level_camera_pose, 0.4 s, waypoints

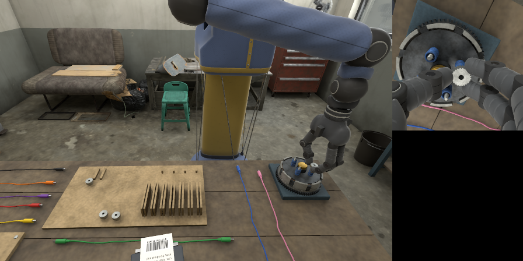R 395 463 490, 0 100 -1, 36 -1 -93, 11, tips 0 -16 176, 15 18 178, -15 16 178. Base. Camera 579, 1 57 82, 100 -1 0
R599616372500600499536499407011t500500500i500500500m500500500 B500500500

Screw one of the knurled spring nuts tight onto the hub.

R599616372500600500537499407000t500505498i500495499m500497499
